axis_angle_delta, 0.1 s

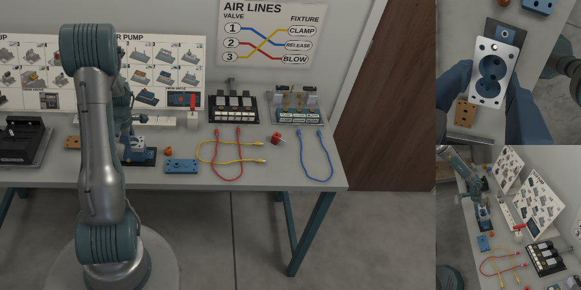R 452 176 927, 1 -1 -100, -95 -30 -1, 59. Camera -329 -312 1928, 66 14 -73, 27 -96 6

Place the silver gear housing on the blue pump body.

position: 0.0 0.0 -0.5; rotation: 0.40 -0.92 0.00 0.1; gripper: 4.9
